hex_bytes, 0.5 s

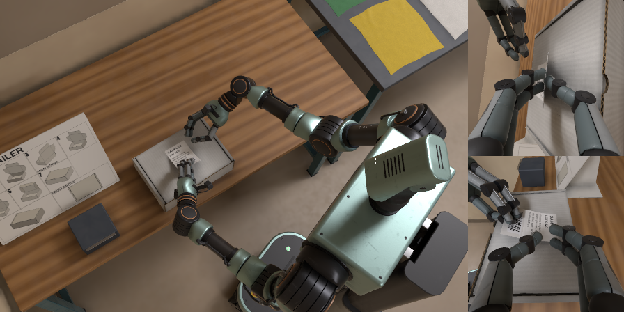R -44 1534 685, -68 55 -49, -59 0 81, 10, tips 0 -14 146, 12 13 146, -12 13 146. L -54 1555 589, -1 44 90, 35 84 -41, 0, tips 0 5 145, 12 -7 146, -12 -8 146. Base. Camera 2476, 6 93 37, 100 -6 0

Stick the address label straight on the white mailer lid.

86A8049CA7F582E805EB88008008008008008008008008008088078008037F37F8FFF800800800800800800800800800800800800
